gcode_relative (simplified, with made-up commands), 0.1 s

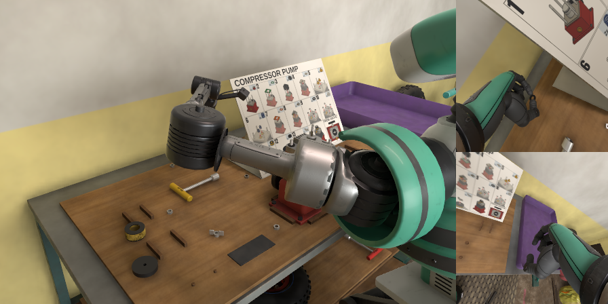R 415 -343 284, 0 1 -100, 100 -9 0, 12, tips 17 28 107, 18 66 108, 6 43 74, -10 41 66, -21 38 59. L 661 266 98, 3 0 -100, -96 28 -2, 5, tips 18 -33 106, 18 -60 108, 6 -45 63, -10 -42 56, -22 -42 51. Base. Camera -297 638 578, 81 -37 -46, -41 -91 1

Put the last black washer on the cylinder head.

T1 G91 G1 X0.0 Y0.0 Z0.0 A0.0 B0.0 C0.0 S12.1
T2 G91 G1 X-14.9 Y-1.4 Z17.5 A0.1 B0.0 C2.1 S0.0
